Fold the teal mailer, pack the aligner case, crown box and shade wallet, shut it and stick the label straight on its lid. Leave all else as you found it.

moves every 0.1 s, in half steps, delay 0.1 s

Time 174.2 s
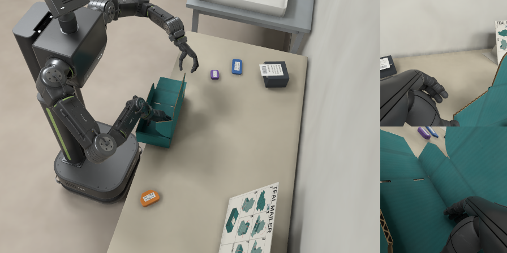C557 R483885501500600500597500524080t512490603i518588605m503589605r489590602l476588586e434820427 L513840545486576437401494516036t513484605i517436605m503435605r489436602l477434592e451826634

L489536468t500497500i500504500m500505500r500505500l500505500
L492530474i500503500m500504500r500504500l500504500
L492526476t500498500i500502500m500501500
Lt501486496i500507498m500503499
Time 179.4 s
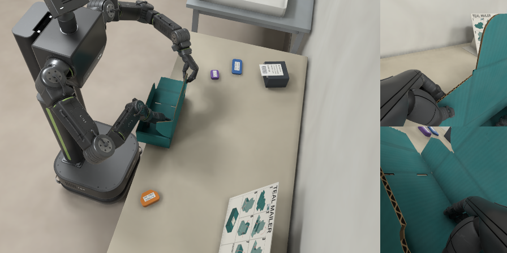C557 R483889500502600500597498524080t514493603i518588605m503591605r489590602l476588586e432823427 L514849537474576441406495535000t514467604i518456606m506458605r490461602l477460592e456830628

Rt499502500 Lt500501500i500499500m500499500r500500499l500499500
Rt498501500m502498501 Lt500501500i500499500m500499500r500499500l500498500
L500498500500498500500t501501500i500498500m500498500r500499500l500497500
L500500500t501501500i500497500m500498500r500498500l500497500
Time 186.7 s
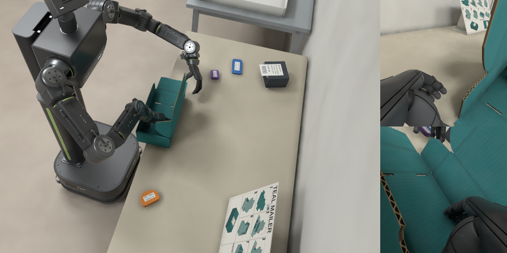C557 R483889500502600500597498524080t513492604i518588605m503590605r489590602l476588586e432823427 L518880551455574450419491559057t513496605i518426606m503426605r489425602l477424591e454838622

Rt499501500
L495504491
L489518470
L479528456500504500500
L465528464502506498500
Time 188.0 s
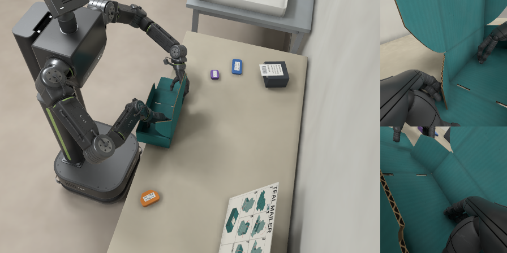C557 R483889500502600500597498524080t513492603i518588605m504589605r489590602l476588586e432823427 L501885547464586464430501571046t513488605i517426606m503431605r489432602l477431591e447837627

L471502467502508476500t501485497i500512499m500506499r500505500l500504500
Rt500501500 L477504466500506476500t500488497i500511498m500508499r500506500l500506500
L481504465499504478500t500490498i500509499m500508500r500507500l500507500
L483504465499504480500t500491498i500508499m500508500r500505500
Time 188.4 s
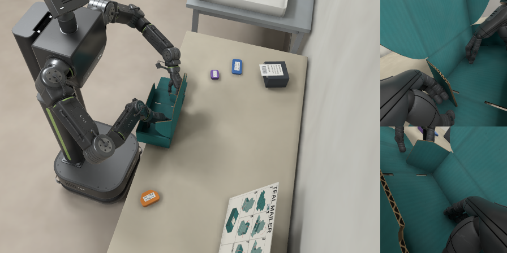C557 R483889500502600500597498524080t513492603i518588605m504589605r489590602l476588586e432823427 L497886542475591466434510574017t514470601i517441604m503438604r489437602l477436591e444838628

Rm502495502 L486502463499504482500t501491497i500507499m500507499r500506500l500506500
L492500462498504486500t501491497i500507499m500506499
L496500463497504491500t501492497i500507499m500506499r500506500l500506500
Rt500502500m501495502 L500500464495502495500t500493498i500506499m500505500
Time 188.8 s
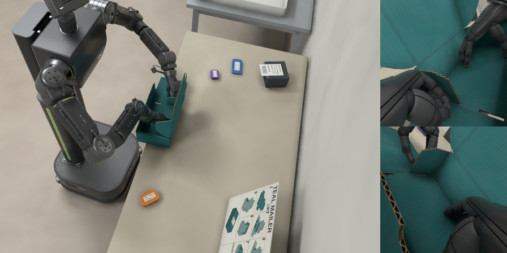C557 R483889500502600500597498524080t513492603i518588605m504590605r489590602l476588586e432823427 L495887536484593466436516575000t515459598i517450603m503447603r489444602l477442592e442841626

L500502462497498493500t500498500i500504499r500505500l500505500
Rt500501500 L501500458500486486500t499505503i501500500m500501501l500503500
L499500453505474479500t499511504i501497501m500498501
L501498454506464473500t499510504i500498501m500498501
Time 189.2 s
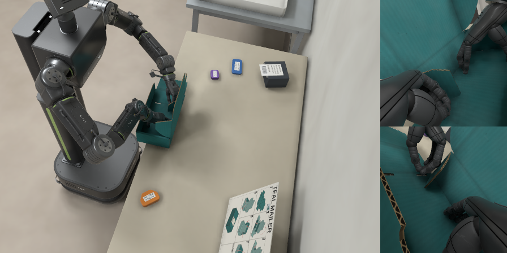C557 R483889500502600500597498524080t513493603i518588605m503590605r489590602l476588586e432823427 L496887530489593465435520573000t514460600i517450604m503451604r489449602l477447592e441845622

L505498458507460471500t500500501i500502500m500500501
L510498465505458470500t501487495i499508498m500503499
L512498474504462474500t502482492i500510497m500504498
L509498483503474482500t499509503i500498502m500498501
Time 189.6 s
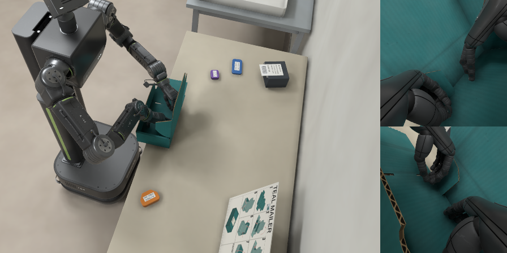C557 R483889500502600500597498524080t513493603i518588605m503590605r489590602l476588586e432823427 L497887523511594467425529559000t513461601i517452604m503453604r489450602l477448592e430855611

L505498495501490494500
Rm502494501 L499500508501510506500r500498500
L493500521499526518500i500499500m500498501
L491500529496536524500r500497500
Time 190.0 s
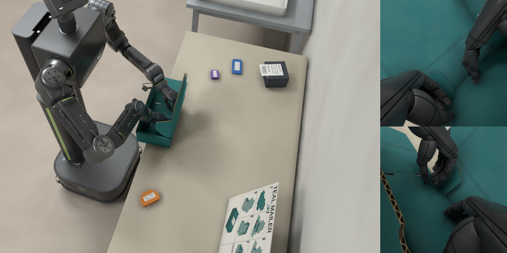C557 R483889500502600500597498524080t513493603i518588605m504590605r489590602l476588586e432823427 L498887522515594469423531556008t513471604i517450606m503451605r490450602l477448592e424858605

L492502535496538528500t500503500i500498500m500497500r500496500l500498500
L496500540494534525500t500502500r500496500
L497500544496526524500t500504500i500497500m500496500r500495500l500496500
Rm501495502 L499498546497520520500i500497500m500495500l500496500
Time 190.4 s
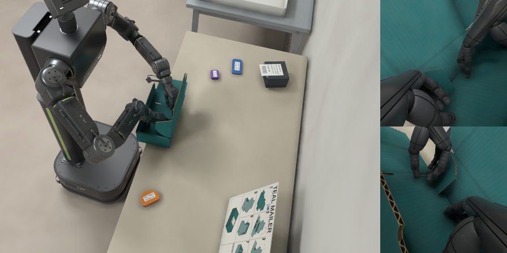C557 R483889500502600500597498524080t513492603i518588605m504589605r489590602l476588586e433823427 L496887527496594465432523570012t512473605i517448606m503448605r490446602l477446592e437850617

L499498546499514516500t500503500i500497500m500495500
L501498545499510516500t500504500i500495500m500493500r500497500l500496500
L502498541502506514500m500495500r500498500
L504498537502502514500t500506500i500495500m500496500r500496500l500495500
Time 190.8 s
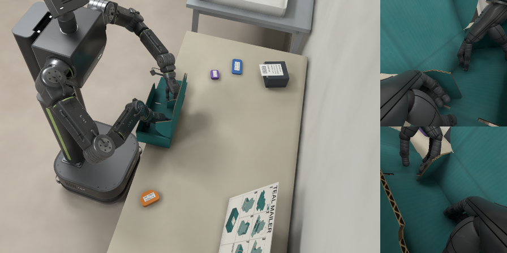C557 R483889500502600500597498524080t513492603i518588605m503590605r489590602l476588586e432823427 L495887535484593465436517575022t512477605i517444605m503441605r490442602l477441592e443842625

L507494535502498512500t500504500m500499500l500497500
L507484533502498512500t500505500i500496500m500497500r500496500l500496500
L506466529500498510500i500497500m500498500r500497500l500497500
L504440523
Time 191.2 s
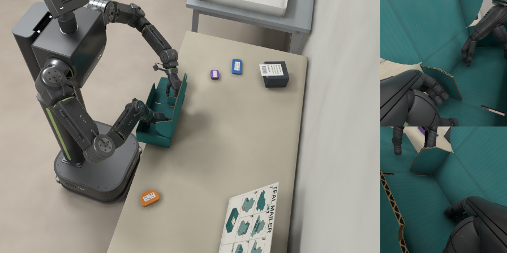C557 R483889500502600500597498524080t513492603i518588605m503590605r489590602l476588586e432823427 L496885540478592466435512575031t512483605i517439605m503438605r490438602l477437592e444837629

L503420519
L502408514
L496416510496502499500t500494500i500505500m500504500r500504500l500505500
L487444504482506499500t500489500i500511500m500510500r500510500l500511500
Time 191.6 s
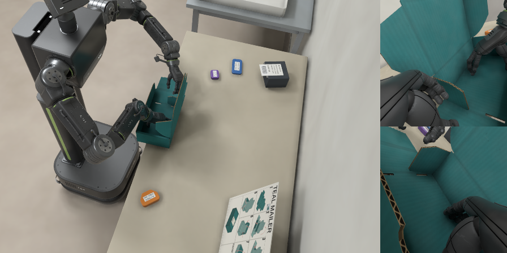C557 R483889500502600500597498524080t513492603i518588605m503590605r489590602l476588586e432823427 L497873544477591466434511574034t512484605i517438605m503437605r490437602l477435592e446831633

L477472502468508497500t500488500i500512500m500512500r500512500l500512500
L473482506459510491500t501491498i500505499m500502499r500507500l500506500
L467482515458510483500t501500500i500502500m500501500r500501500l500501500
L456476525462506474500t500497499i500503499m500501500r500502500l500501500
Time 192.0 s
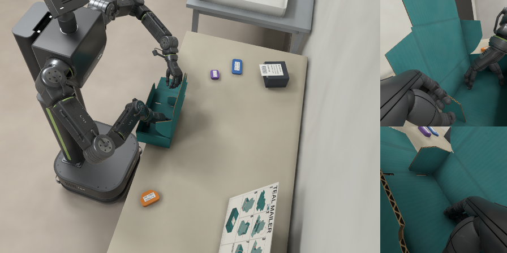C557 R483889500502600500597498524080t513492603i518588605m503590605r489590602l476588586e432823427 L493867544477585453438525575011t513471604i517448605m503446605r490448602l477447592e443827637

L436478534469504465500t501485495i500510497m500507499r500502500
L415488541478500458500t500501500i500501500m500501500r500501500
L396502542487496455500t500499500i500500501m500501500r500501500
L380520540495490455500t501492497i500504499m500503499
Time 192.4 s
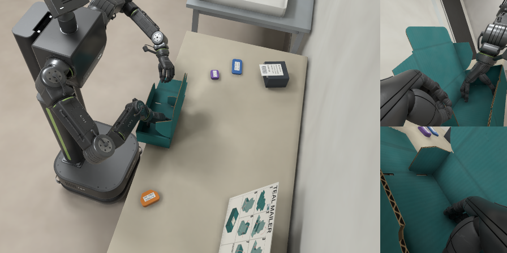C557 R483889500502600500597498524080t513492603i518588605m503590605r489590602l476588586e432823427 L484863549492579439447548570003t513467602i518453604m503449605r490449602l477448592e428826642

Rm501495503 L374536531501484456500t500502501i500499500m500501500
L373554512507480457500t499505502i500497501
L380568491512474461500t499508503i500496501
Rt500498501m502495502 L392580465515470466500
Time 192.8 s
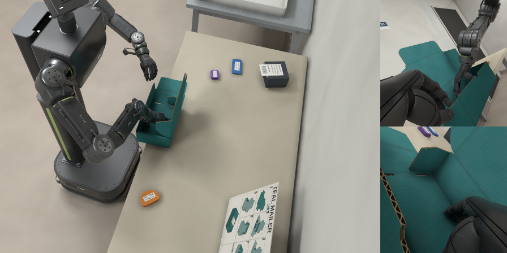C557 R483889500503600500597497524080t513493603i518588605m503590606r489590602l476588586e432823427 L465869553517578439455561565005t513469604i518451605m503450605r490450602l477448592e394830636

Rt500497500 L414576452516470476500
Rm502494501 L448552459512478486500
Rt500498499
hold
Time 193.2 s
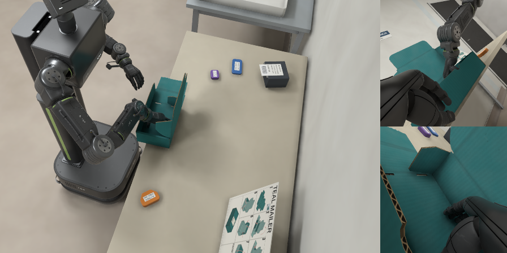C557 R483889500503600500597497524080t513491603i518588605m504590606r489590602l476588586e432823427 L452880547536578449454562563008t512471605i518450605m503450605r490450602l477448592e368831616

L498504500
hold
Rt500501500
hold
Rt500502500
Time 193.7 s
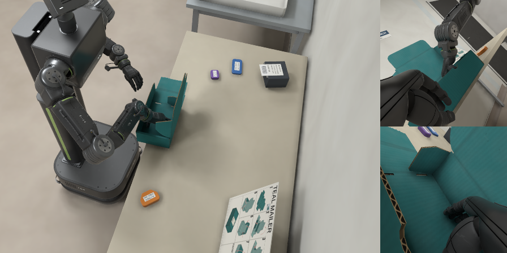C557 R483889500503600500597497524080t513491603i518588605m504590605r489590602l476588586e432823427 L452881546537579450453562563008t512471605i518450605m503450605r490450602l477448592e366831613

Rt500503501
Rt500504501
hold
Rt500503501
Rm501493501
Rt500502500
hold
hold
Rt500503501m501493502
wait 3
Rm501492503
Rt500502500
hold
hold
Rm501492502
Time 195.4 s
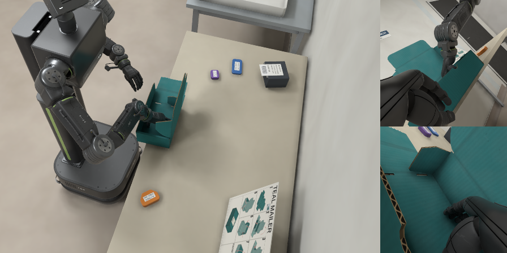C557 R483889500503600500597498524080t513492603i518588605m503590605r489590602l476588586e432823427 L452881546537579450453562563008t512471605i518450605m503450605r490450602l477448592e367831614

hold
hold
hold
hold
hold
Rt501501500
hold
Rm501491501
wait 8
Rm501491503
hold
hold
hold
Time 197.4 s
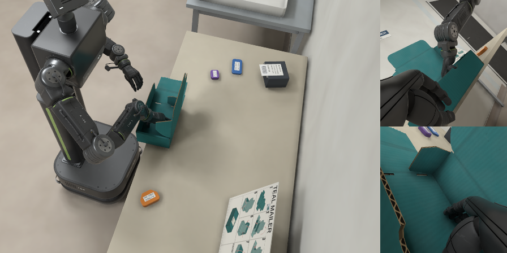C557 R483889500502600500597498524080t513492603i518588605m503590605r489590602l476588586e433823427 L452881546537579450453562563008t512471605i518450605m503450605r490450602l477448592e367831614

hold
hold
hold
hold
Rm502491502
hold
hold
hold
Rm501491501
Rt500501500
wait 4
Rt499501501m501491502
hold
L506508499
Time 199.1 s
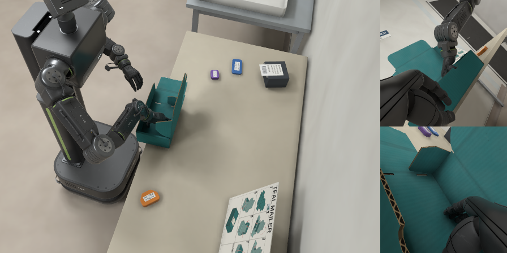C557 R483889500502600500597498524080t513492603i518588605m503590605r489590602l476588586e433823427 L452881546537579450453562563008t512471605i518450605m503450605r490450602l477448592e367831614

L519530497
L535544499502502500500
L555534509506504503500e566540531
L570516521509506507500e593528567
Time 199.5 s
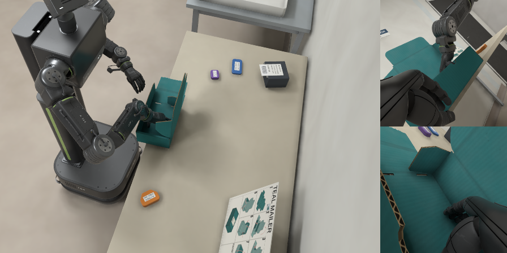C557 R483889500502600500597498524080t513493603i518588605m503590605r489590602l476588586e433823427 L455885546536579450453561564008t512471605i518450605m503450605r490450602l477448592e369834613

Rm501491503 L579502525513510510500e617514591
L580496521514516512500e637506594
L580494509516524517500
L576492494517532519500
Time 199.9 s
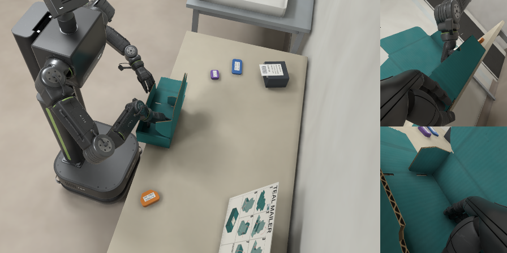C557 R483889500502600500597498524080t513493603i518588605m503589606r489590602l476588586e433823427 L467886550528584453455554571008t512471605i518450605m503450605r490450602l477448592e386838625

L568492478521536520500
L558494469524538518500r500499500
Rt500501500 L542496462527536510500
L528498462528536502500m500499501
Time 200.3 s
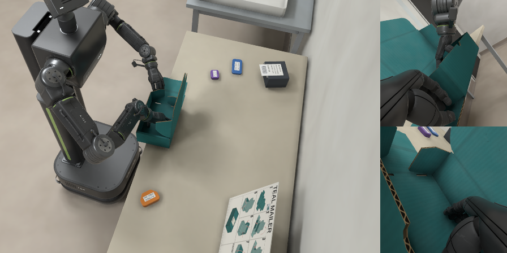C557 R483889500503600500597497524080t513492603i518588605m503589606r489590602l476588586e432823427 L477886546510591459466542584008t512471605i518450605m503451605r490450602l477448592e410840632

Rm502492501 L514500462529534496500
L508500463527536496500
L504500460523538506500
L505500456518538517500
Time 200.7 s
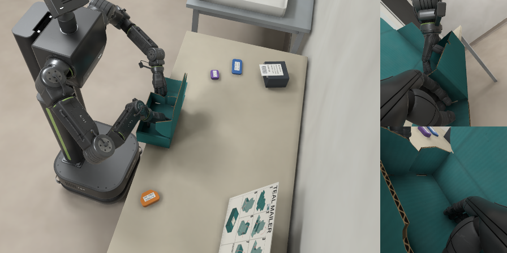C557 R483889500502600500597498524080t513492603i518588605m503589605r489590602l476588586e432823427 L479886541504596472484528595009t512471605i518450605m503450606r490449602l477448592e425843629

Rm502493502 L501500454511532530500
L499496453509528536500
Rt500502500 L493494454506524541500
L488494458506520539500e563510449
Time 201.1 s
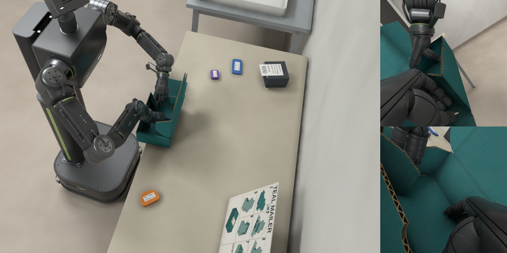C557 R483889500502600500597498524080t513492603i518588605m504589605r489590602l476588586e432823427 L479886534484597480498520598008t512471605i518451605m503450606r490449602l477448592e438846622

Rm501493502 L479494464504514529500i500498501e548500467
Rt500501500 L474496474503510519500e529498482
Rm501493502 L480498485
L494500499500500500500
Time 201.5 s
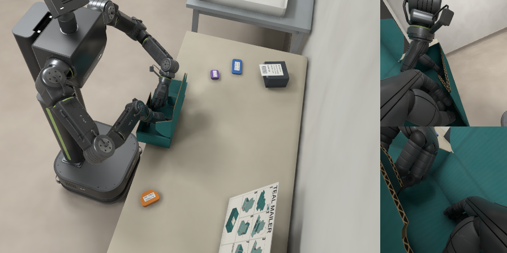C557 R483889500502600500597498524080t513492603i518588605m504589605r489590602l476588586e432823427 L476886528468593484503518598009t512471605i517450606m503450606r490449602l477448592e447847615

L512500516498494488500
L523502532496488475500i500499500
L520502540495482467500
L513502545494478461500
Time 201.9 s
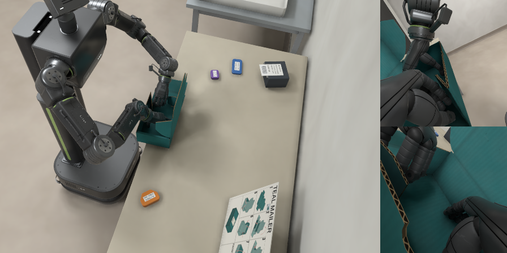C557 R483889500502600500597498524080t513493603i518588605m504589605r489590602l476588586e432823427 L478886531475595482501519598009t512471605i517449606m503450606r490449602l477448592e446846618

L505502547492474460500
L501500547489470466500i500500499
Rm501494502 L495500544486466475500
L494494540484466485500
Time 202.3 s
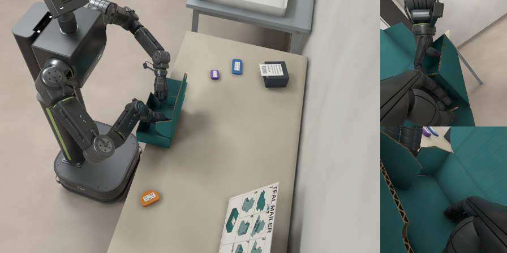C557 R483889500502600500597498524080t513493603i518588605m503590605r489590602l476588586e432823427 L480886538498597476490524597009t512471605i517449605m503450606r490449602l477448592e436842627

L497480534485470496500i501500500
L500462528486478502500
L501440520i500501501
L502422514
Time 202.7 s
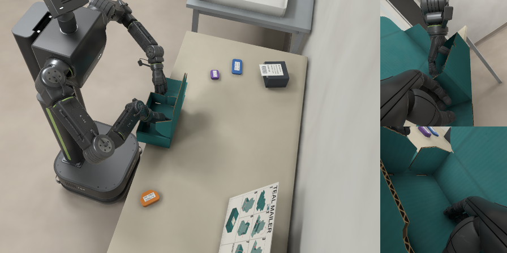C557 R483889500502600500597498524080t513493603i518588605m503590605r489590602l476588586e432823427 L480882543506594468476533591009t512471605i518449605m503450606r490449602l477448592e427837634

L502412512498498502500
L500418510
L499444506
hold
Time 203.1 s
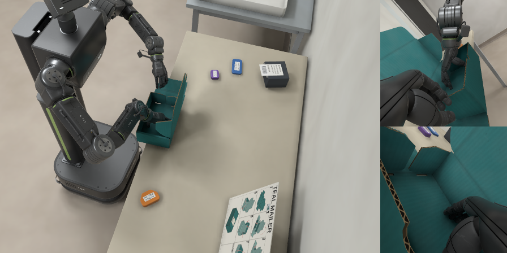C557 R483889500502600500597498524080t513493603i518588605m503590605r489590602l476588586e432823427 L480869546505594466474534591009t512471605i518450606m503450606r490449602l477448592e428830639

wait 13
Rt501501501
hold
hold
Rt501501500
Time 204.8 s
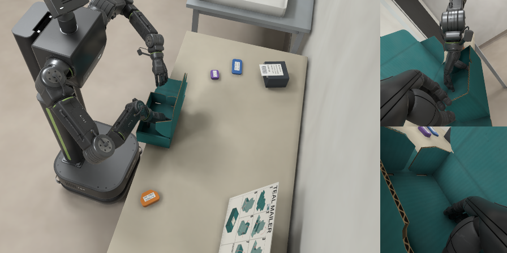C557 R483889500502600500597498524080t513493603i518588605m503589605r489590602l476588586e432823427 L480867546505594466474534590009t512471605i518450606m503450606r490449602l477448592e429829640

hold
hold
Rm501495502
Rt501502501
hold
hold
Rt501501500
hold
hold
Rm501495501
hold
hold
Rt501501500
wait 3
Rm501495502
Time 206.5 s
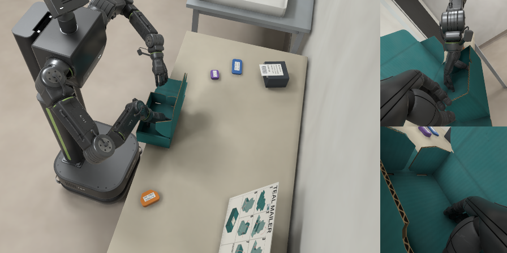C557 R483889500502600500597498524080t513493603i518588605m503590605r489590602l476588586e433823427 L480867546505594466474534590009t512471605i518450606m503450606r490449602l477448592e429829640

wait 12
Rm501495503
hold
hold
hold
hold
Rm501495501
hold
hold
Rt500501500
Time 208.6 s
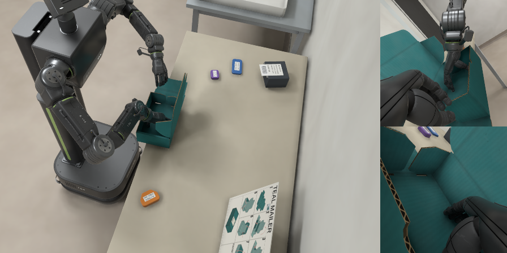C557 R483889500503600500597497524080t513493603i518588605m503590606r489590602l476588586e432823427 L480867546505594466474534590009t512471605i518450606m503450606r490449602l477448592e429829640

hold
L498502502i500499500
L481518517488500498500t500504500i500495500m500496500r500496500l500496500e468488511
L460540538476500498500e425486516
L438552557464494496500e368498505
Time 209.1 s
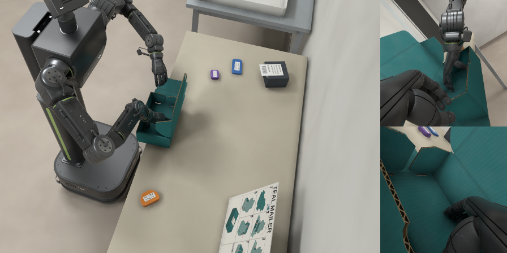C557 R483889500502600500597498524080t514493603i518588605m503589605r489590602l476588586e432823427 L478868547505593463475537590013t512473605i518448606m503448606r490447602l477446592e428828641

L427554567460484496500
L431560576459476491500
Rm502496501 L443572582462470486500
Rt500501500 L463586583462470482500
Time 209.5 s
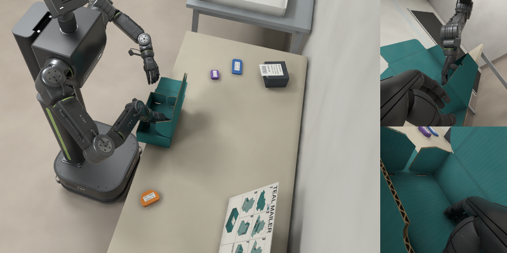C557 R483889500502600500597498524080t513493603i518588605m503590605r489590602l476588586e432823427 L468877557511583445470556577017t512475605i518445606m503446606r490445602l477444592e403830639

L477598579463472478500
L495604568463474476500
L510606554464474474500
L523602534464476470500
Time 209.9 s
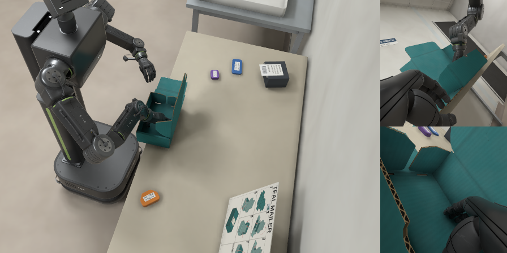C557 R483889500502600500597498524080t514493603i518588605m504590605r489590602l476588586e433823427 L465892570530567432467574559017t512475605i518445606m503446606r490445602l477444592e385841620

Rt499500500m501495502 L532596515466478470500e576580417
Rm501494502 L528570500473484476500e570558442
L519540495e547532469
hold
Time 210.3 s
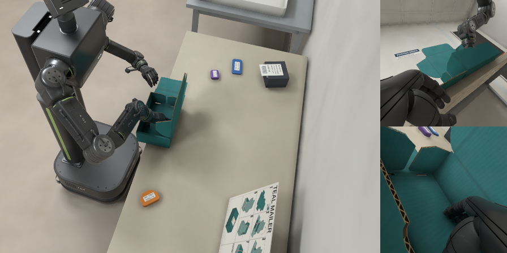C557 R483889500502600500597498524080t513493603i518588605m503590605r489590602l476588586e433823427 L470905573547548426474588540017t512475605i518445606m503446606r490445602l477444592e393853607

hold
hold
hold
hold
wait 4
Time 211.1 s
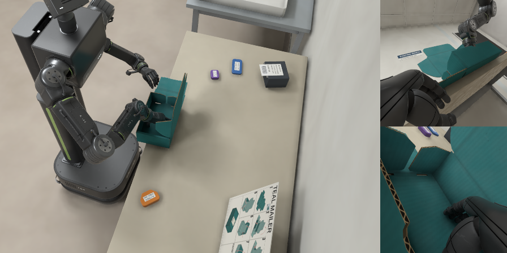C557 R483889500502600500597498524080t513493603i518588605m503590605r489590602l476588586e433823427 L471906572548547426474588539017t512475605i518445606m503446606r490445602l477444592e396855605

Rm501494502
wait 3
Rm502494503
hold
hold
Rt499498501
Rt500497501
Rt500497500m501494501
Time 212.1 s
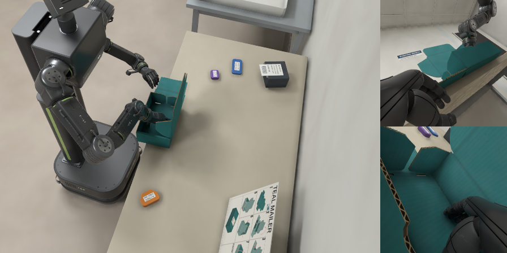C557 R483889500503600500597497524080t513492603i518588605m504590606r489590602l476588586e432823427 L471906572548547426475588539017t512475605i518445606m503446606r490445602l477444592e396855605

Rt500498499
L502500500
L519498497
L544496493i500501500
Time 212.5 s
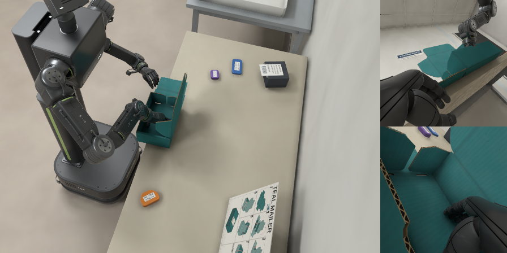C557 R483889500503600500597497524080t512490603i518588605m504590605r489590602l476588586e432823427 L471906572548547426474588539017t512475605i518445606m503446606r490445602l477444592e396855605

Rt501500500 L552482490t500501500i500499500m500499500r500499500l500499500
Rt501501501 L548462493502502500500t501500500i500501500m500500499r500501500l500501500
Rt501502501 L531442499504504503500t500504500i500496500m500496500r500496500l500496500
Rt501503501 L515426504506506503500t501500500i500500499m500500499r499500500l500499500
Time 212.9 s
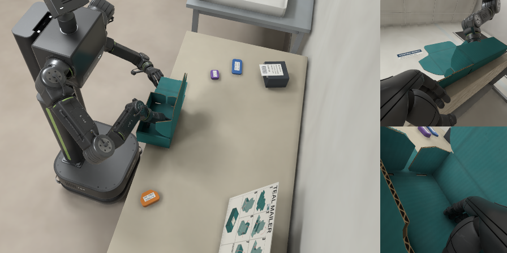C557 R483889500503600500597497524080t513490603i518588605m503589605r489590602l476588586e432823427 L478903571548547426475588540018t513476605i518445606m503446605r490445602l477444592e399856605

L507420505506510503500t500505499i500495499m500494500r500494500l500494500e474470547
L504416501508514503500t500500499i500500499m500498500r500499500l499500500
Rt501502500 L505416493507518505500t500506500i500494500m500492500r500495500l500495500
L506416487509520506500t500502500i500498500m500495500r500499500l500499500
